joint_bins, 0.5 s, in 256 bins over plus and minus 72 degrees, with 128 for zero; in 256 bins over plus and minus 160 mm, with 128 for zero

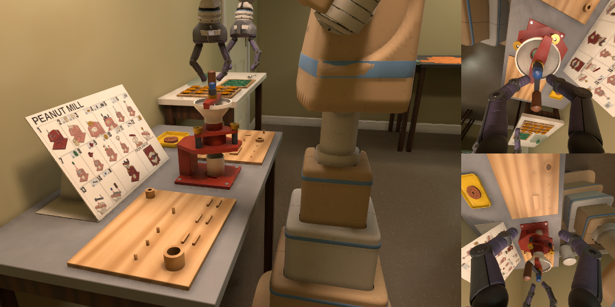R joints 130 43 -112 126 -67 25 6, 329 -227 312, 3 18 -98, -98 18 0, 69, tips 0 -43 145, 0 43 145. L joints 120 1 -100 94 -69 25 30, 362 14 317, 5 -14 -99, 93 37 -1, 26, tips 0 22 146, 0 -21 146. Torso joints 523. Base. Camera 64 969 478, 23 -90 -37, -97 -24 -2

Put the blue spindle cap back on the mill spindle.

128 128 128 128 128 128 128 140 128 128 128 128 128 128 129 128 129 127 127 130 127 54 128 128 128 128 128 128 128 128 128 128
